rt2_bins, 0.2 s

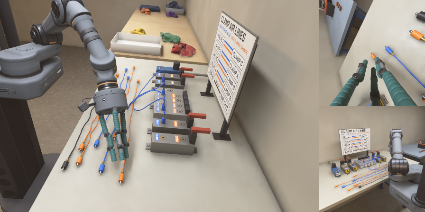R 521 -343 878, 29 -64 -71, -93 -3 -35, 28. Base. Camera 602 -795 1362, 3 84 -54, 100 2 10

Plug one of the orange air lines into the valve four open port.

0 132 128 127 128 128 90 199 128 128 128
